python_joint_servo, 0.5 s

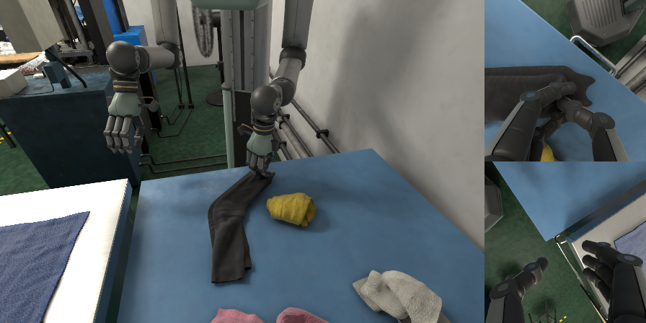R joints 1 2 -14 110 -9 -88 15, 524 -125 982, 37 6 -93, 92 14 37, 50, tips 0 -35 145, 23 32 146, 0 33 147, -23 33 146. L joints -14 -2 4 108 -23 -92 -8, 382 225 868, 3 0 -100, -90 44 -3, 0, tips 0 -3 139, 23 5 142, 0 -16 149, -23 8 142. Torso joints 936. Base. Camera 959 381 1378, -73 -28 -62, -34 94 -2
right.servo_j([0.014, 0.036, -0.248, 1.919, -0.154, -1.543, 0.254])
right.gripper.move(0.050)
right.move_thumb(0.000, -0.035, 0.145)
right.move_index(0.023, 0.032, 0.146)
right.move_middle(0.000, 0.033, 0.147)
right.move_ring(-0.023, 0.033, 0.146)
left.servo_j([-0.239, -0.038, 0.077, 1.883, -0.401, -1.614, -0.145])
left.gripper.move(0.000)
left.move_thumb(0.000, -0.003, 0.139)
left.move_index(0.023, 0.005, 0.142)
left.move_middle(0.000, -0.016, 0.149)
left.move_ring(-0.023, 0.008, 0.142)
torso.move(0.936)
base.move(0.000, 0.000, 0.000)

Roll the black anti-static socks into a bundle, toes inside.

right.servo_j([0.012, 0.036, -0.248, 1.922, -0.154, -1.543, 0.253])
right.move_index(0.023, 0.033, 0.146)
right.move_middle(0.000, 0.033, 0.146)
left.servo_j([-0.155, -0.071, 0.094, 1.819, -0.388, -1.768, -0.166])
left.gripper.move(0.034)
left.move_thumb(0.000, 0.026, 0.145)
left.move_index(0.023, -0.024, 0.147)
left.move_middle(0.000, -0.025, 0.147)
left.move_ring(-0.023, -0.024, 0.147)
